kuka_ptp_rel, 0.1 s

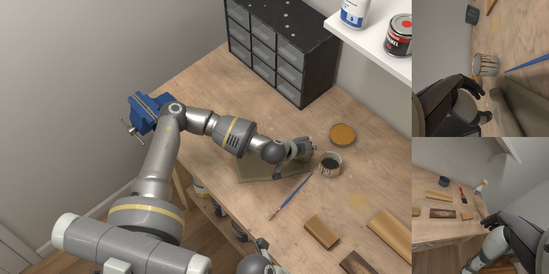R joints 132 22 -76 109 -99 103 -95, 535 19 338, 0 0 -100, 100 0 0, 81, tips 13 -10 103, 18 89 104, 3 90 105, -11 90 102, -24 88 86. L joints -12 87 18 110 35 -64 30, 540 554 65, -8 57 -82, -99 -12 2, 32, tips 13 -17 105, 20 -61 105, 5 -61 105, -8 -34 55, -18 -33 50. Torso joints 201. Camera 475 -273 1444, -15 53 -84, 99 11 -11

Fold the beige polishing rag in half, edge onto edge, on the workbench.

R: PTP_REL {A1 0.03, A2 -0.01, A3 0.03, A4 0.07, A5 0.04, A6 0.04, A7 0.07}
L: PTP_REL {A1 -1.07, A2 -4.55, A3 5.88, A4 -0.60, A5 4.96, A6 0.03, A7 -9.14}
L: GRIP(31.8)
